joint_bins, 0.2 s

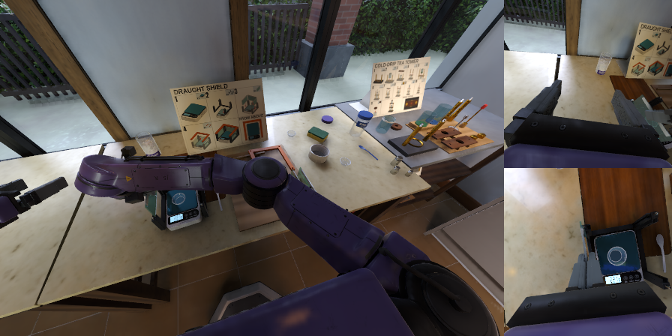R joints 90 -23 94 55 31 105 42, 510 220 123, 42 2 -91, 5 -100 0, 6. L joints 154 -1 -46 122 130 -74 70, 523 442 230, 88 -19 -42, -21 -98 1, 94. Torso joints 636. Base. Head -16 49. Camera 125 -21 589, 63 -18 -75, -28 -96 0

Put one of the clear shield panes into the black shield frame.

123 128 125 129 126 124 131 0 128 128 128 128 128 128 128 255 128 128 128 128 128 128
